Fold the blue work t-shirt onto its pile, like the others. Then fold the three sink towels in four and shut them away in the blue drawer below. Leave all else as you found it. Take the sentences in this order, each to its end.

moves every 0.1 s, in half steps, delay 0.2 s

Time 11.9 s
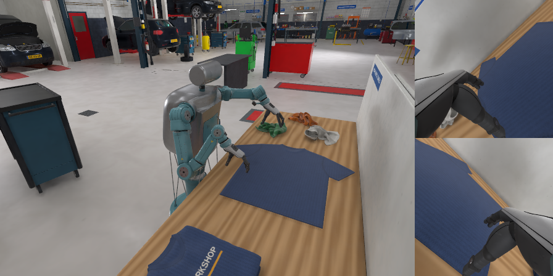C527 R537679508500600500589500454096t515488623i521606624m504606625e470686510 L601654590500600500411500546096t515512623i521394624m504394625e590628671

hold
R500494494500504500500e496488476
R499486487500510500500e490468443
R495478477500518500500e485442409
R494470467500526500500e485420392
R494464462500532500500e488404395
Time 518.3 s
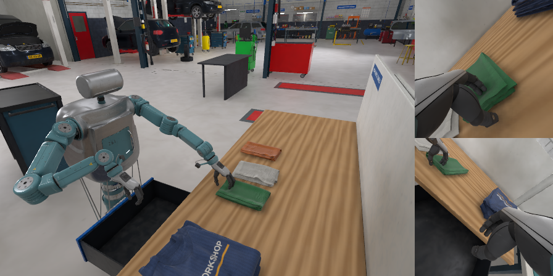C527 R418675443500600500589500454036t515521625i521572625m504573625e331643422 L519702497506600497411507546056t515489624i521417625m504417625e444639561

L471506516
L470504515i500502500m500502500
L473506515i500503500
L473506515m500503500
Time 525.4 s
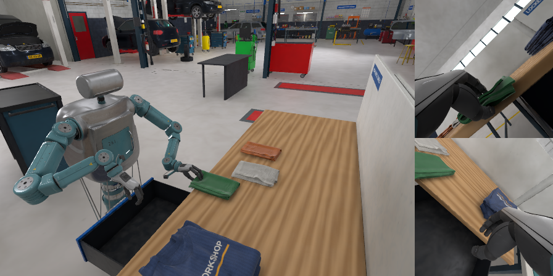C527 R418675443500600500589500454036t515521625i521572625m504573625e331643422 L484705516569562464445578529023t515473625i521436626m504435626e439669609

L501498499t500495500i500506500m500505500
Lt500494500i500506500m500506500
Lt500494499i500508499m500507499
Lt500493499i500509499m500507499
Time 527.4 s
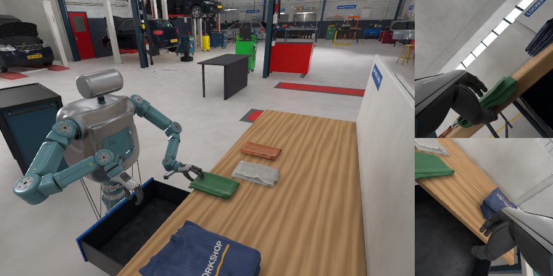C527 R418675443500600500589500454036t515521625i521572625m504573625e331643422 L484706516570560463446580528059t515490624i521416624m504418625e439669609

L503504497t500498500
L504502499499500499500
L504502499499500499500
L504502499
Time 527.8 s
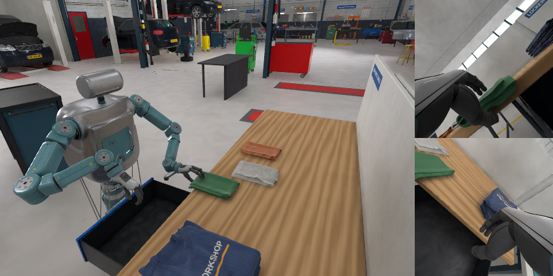C527 R418675443500600500589500454036t515521625i521572625m504573625e331643422 L485706515572559462448581527057t515489624i521418625m504417625e438670608

L504504499499500499500
L504502499
L504502496
L506500497500500497500
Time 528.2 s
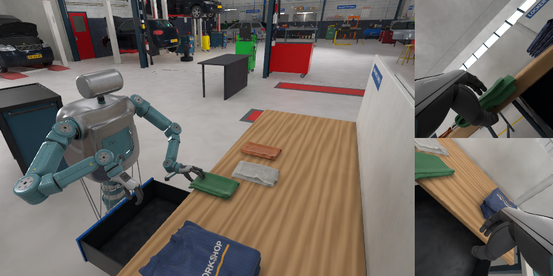C527 R418675443500600500589500454036t515521625i521572625m504573625e331643422 L486707515572558462449582526056t515489624i521418625m504417625e438670607

L507502496
L507502496
L507500496
L504500499
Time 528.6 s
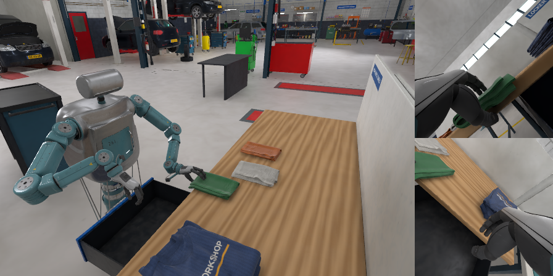C527 R418675443500600500589500454036t515521625i521572625m504573625e331643422 L487707514573557462450582526056t515489624i521418625m504417625e438670606

hold
hold
L500506500
L500510500
L499512501
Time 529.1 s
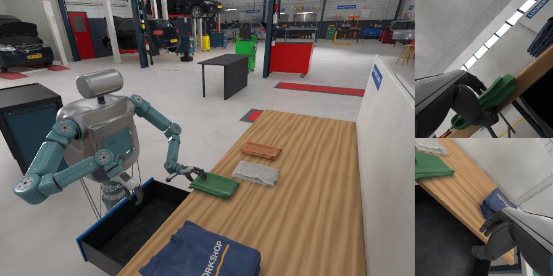C527 R418675443500600500589500454036t515521625i521572625m504573625e331643422 L488707514573557462450582526056t515489624i521418625m504417625e438671605

L496512501
L493508504e499498499
L487504507e500498503
L486502508
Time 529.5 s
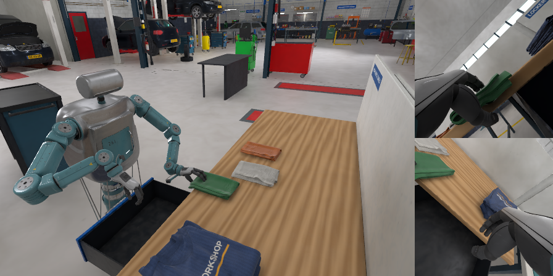C527 R418675443500600500589500454036t515521625i521572625m504573625e331643422 L487709514573557462450582526057t515489624i521417625m504416625e437671605

L486502508500500500500m500502500
L489500505i500502500
L491502503
Li500503500
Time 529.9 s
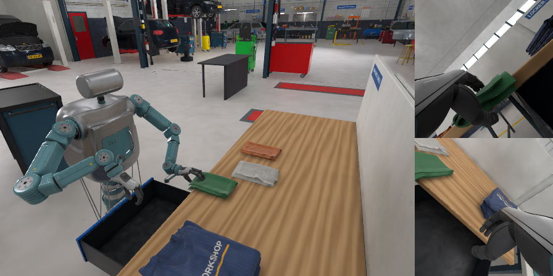C527 R418675443500600500589500454036t515521625i521572625m504573625e331643422 L484710516573556462450583526057t515489624i521416625m504417625e437671607

Lm500503500
L500500500
hold
hold
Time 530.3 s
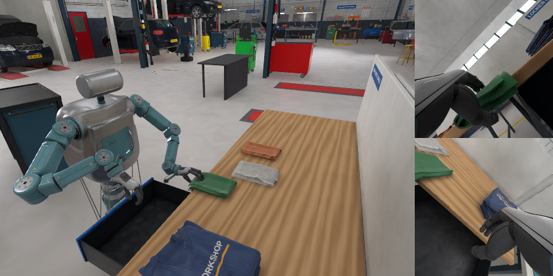C527 R418675443500600500589500454036t515521625i521572625m504573625e331643422 L484710516573556462450583526057t515489624i521417626m504417626e437671607

L500500500t500498500i500503499m500504499
L500496500t500495500i500505500m500506500
Li500505500
L501496499t500495500i500505500m500505500
L501494499t500496500i500505500m500506499
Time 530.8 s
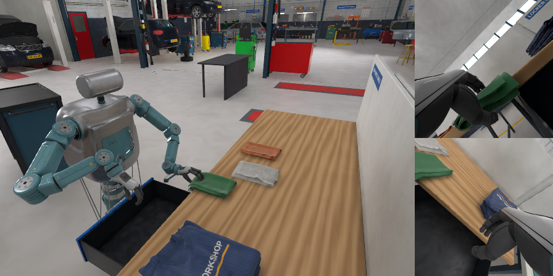C527 R418675443500600500589500454036t515521625i521572625m504573625e331643422 L484709516573556462450583526051t515485624i521420625m504420626e437671607

L500494500t500496500i500505500m500506499
L500494500t500496500i500505500m500506500
L503496500t500496500i500505500m500505500
L503496500t500496500i500505500m500505500
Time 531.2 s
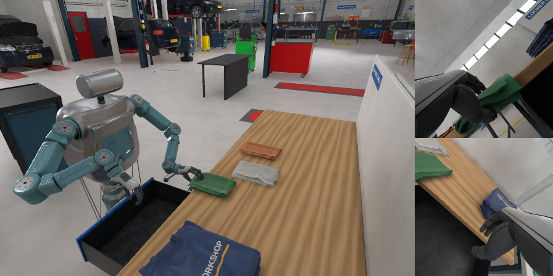C527 R418675443500600500589500454036t515521625i521572625m504573625e331643422 L484708516573557462450582526042t515481624i521424625m504425625e437671607

L500494500t500496500i500505500m500506500
L500494500t500496500i500506500m500506500
L500496500t500496500i500506500m500506500
L503496500t500496500i500506500m500507499
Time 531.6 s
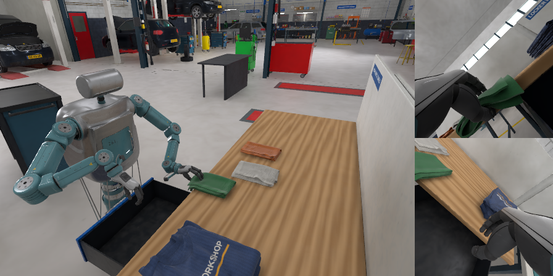C527 R418675443500600500589500454036t515521625i521572625m504573625e331643422 L484707516573556462450583526033t515477624i521429626m504430626e437670608

L503494500t500496500i500506500m500507499
L500494500t500496500i500507499m500507499
L500496500t500495500i500507500m500506500
L500496500t500495500i500507500m500506500
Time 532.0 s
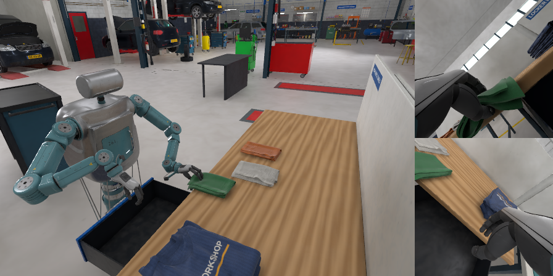C527 R418675443500600500589500454036t515521625i521572625m504573625e331643422 L484705516573557462450583526022t515473625i521435626m504436626e438670608

L500496500t500495500i500506500m500506500
Lt500495500i500508499m500507499
Lt500494500i500509499m500508499
L500500500t500494500i500509499m500508499
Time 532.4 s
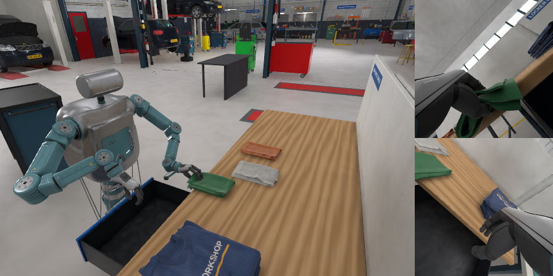C527 R418675443500600500589500454036t515521625i521572625m504573625e331643422 L484705516573556462450583526014t515469625i521440626m504441627e438670608

Lt500497499i499505498m500504498
Lt501481494i498515495m501509496
Lt503467487i498524490m501514493
Lt505458479i498530485m501518491
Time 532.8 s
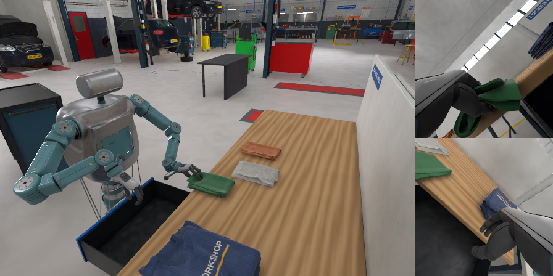C527 R418675443500600500589500454036t515521625i521572625m504573625e331643422 L484704516573556462450583526010t515468625i521443627m504443627e438670608

hold
hold
hold
hold
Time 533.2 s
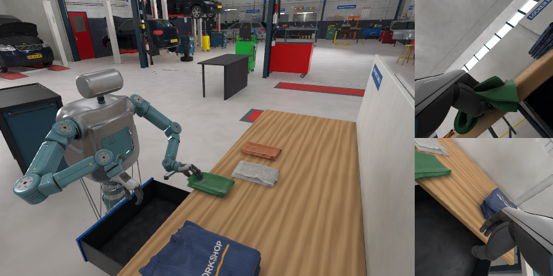C527 R418675443500600500589500454036t515521625i521572625m504573625e331643422 L485704516573556462450583526006t515464624i521444627m507444627e438670608

hold
L499492499503500506500
L501474499505500511500i498530485
L507454496508500514500e525470512
L510438496508500517500e530462510
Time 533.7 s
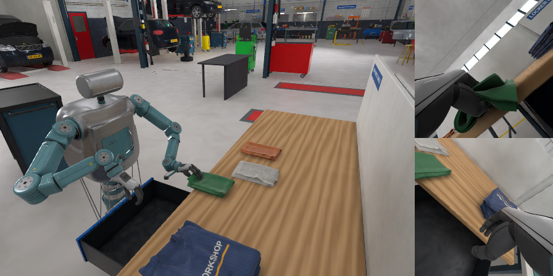C527 R418675443500600500589500454036t515521625i521572625m504573625e331643422 L484703515572558462448581527005t515464624i521444627m507444627e439668609

L511432495510500519500e530460508
L511430495508500517500e527460505
L511432492510500516500e527458499
L513432493510500516500e527458496
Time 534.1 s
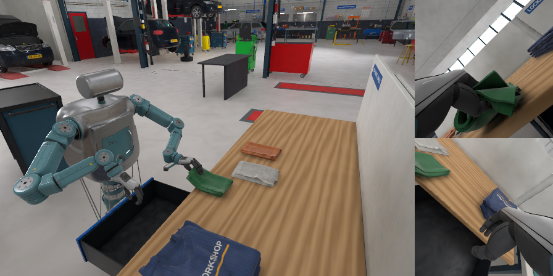C527 R418675443500600500589500454036t515521625i521572625m504573625e331643422 L486690515564569466439572532005t516464624i521444627m507444627e445660611

L513432493508500517500e527456493
L511432495508500517500e526456492
L509432494508500517500e523454489
L507434496510500516500e520454489
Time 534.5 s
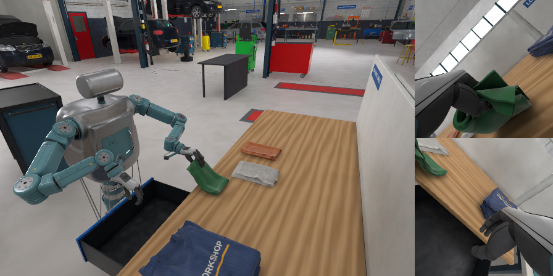C527 R418675443500600500589500454036t515521625i521572625m504573625e331643422 L488676513555578471431563536005t516464624i521444627m507444627e451651610

L506432497508500514500e519454488
L506432497507500516500e517454486
L506432497507500516500e517454483
L506432497508500514500
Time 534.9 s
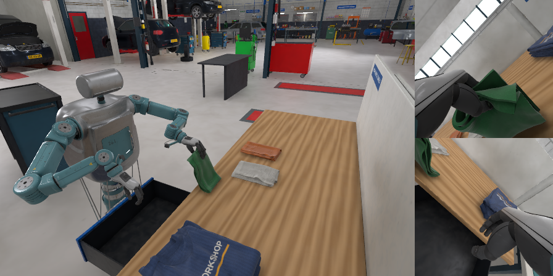C527 R418675443500600500589500454036t515521625i521572625m504573625e331643422 L490662513546585476424552539005t516465625i521445627m507445627e455641607

L504438499508500514500
L504444499507500513500
L501456499504500510500
L501468499504500507500
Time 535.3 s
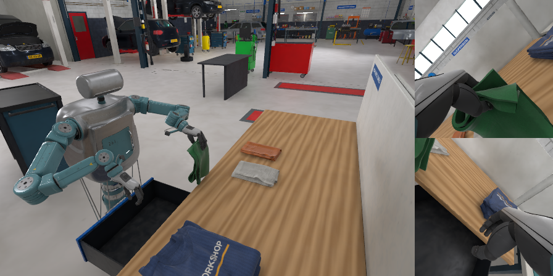C527 R418675443500600500589500454036t515521625i521572625m504573625e331643422 L490649513537591481419541542005t516465625i521445627m507445627e457633603

L501484499
hold
L500500500
hold
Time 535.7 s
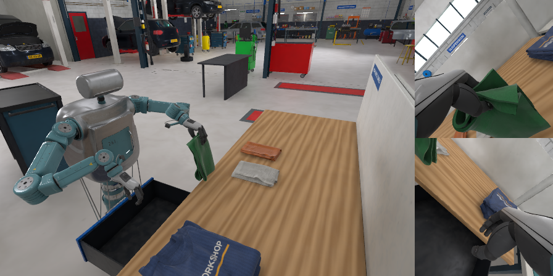C527 R418675443500600500589500454036t515521625i521572625m504573625e331643422 L490643512533593483418537543005t516465625i521445627m507445627e458630602

hold
hold
hold
hold
